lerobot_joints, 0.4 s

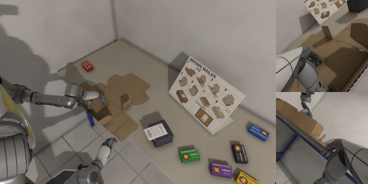R joints -26 7 -25 91 -37 12 32, 399 -108 805, 55 27 -79, 71 35 61, 84, tips 11 1 134, 25 101 135, 6 102 135, -11 102 131. L joints 5 30 -45 112 -2 -65 46, 495 166 868, 2 0 -100, -99 17 -2, 83, tips 11 -3 134, 25 -101 135, 7 -103 136, -11 -102 131. Torso joints 902. Base. Camera 192 -644 1890, 43 53 -73, 77 -64 -1
{"right_j1.pos": -26.4, "right_j2.pos": 7.5, "right_j3.pos": -25.2, "right_j4.pos": 91.3, "right_j5.pos": -37.0, "right_j6.pos": 11.5, "right_j7.pos": 31.5, "right_grip.pos": 81, "right_thumb_x.pos": 10.5, "right_thumb_y.pos": 1.4, "right_thumb_z.pos": 134.0, "right_index_x.pos": 25.1, "right_index_y.pos": 101.3, "right_index_z.pos": 135.3, "right_middle_x.pos": 6.4, "right_middle_y.pos": 101.5, "right_middle_z.pos": 135.2, "right_ring_x.pos": -11.3, "right_ring_y.pos": 101.6, "right_ring_z.pos": 131.3, "left_j1.pos": 5.0, "left_j2.pos": 30.0, "left_j3.pos": -45.1, "left_j4.pos": 112.4, "left_j5.pos": -2.1, "left_j6.pos": -65.5, "left_j7.pos": 46.4, "left_grip.pos": 80, "left_thumb_x.pos": 10.7, "left_thumb_y.pos": -2.6, "left_thumb_z.pos": 134.0, "left_index_x.pos": 25.2, "left_index_y.pos": -101.4, "left_index_z.pos": 135.0, "left_middle_x.pos": 6.7, "left_middle_y.pos": -102.6, "left_middle_z.pos": 135.8, "left_ring_x.pos": -11.3, "left_ring_y.pos": -101.8, "left_ring_z.pos": 131.2, "t1.pos": 902.2, "forward.pos": 0.0, "left.pos": 0.0, "turn_left.pos": 0.0}

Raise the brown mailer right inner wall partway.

{"right_j1.pos": -19.7, "right_j2.pos": 5.6, "right_j3.pos": -23.3, "right_j4.pos": 83.1, "right_j5.pos": -34.8, "right_j6.pos": 12.6, "right_j7.pos": 30.3, "right_grip.pos": 81, "right_thumb_x.pos": 10.6, "right_thumb_y.pos": 1.7, "right_thumb_z.pos": 134.2, "right_index_x.pos": 24.7, "right_index_y.pos": 101.4, "right_index_z.pos": 135.3, "right_middle_x.pos": 6.4, "right_middle_y.pos": 101.0, "right_middle_z.pos": 135.3, "right_ring_x.pos": -11.3, "right_ring_y.pos": 101.5, "right_ring_z.pos": 131.3, "left_j1.pos": 4.6, "left_j2.pos": 29.8, "left_j3.pos": -45.2, "left_j4.pos": 110.7, "left_j5.pos": -2.1, "left_j6.pos": -63.9, "left_j7.pos": 46.6, "left_grip.pos": 67, "left_thumb_x.pos": 12.6, "left_thumb_y.pos": -13.0, "left_thumb_z.pos": 134.7, "left_index_x.pos": 25.2, "left_index_y.pos": -101.4, "left_index_z.pos": 134.9, "left_middle_x.pos": 6.7, "left_middle_y.pos": -99.0, "left_middle_z.pos": 136.6, "left_ring_x.pos": -11.3, "left_ring_y.pos": -102.4, "left_ring_z.pos": 131.3, "t1.pos": 901.4, "forward.pos": 0.1, "left.pos": 0.1, "turn_left.pos": 0.0}
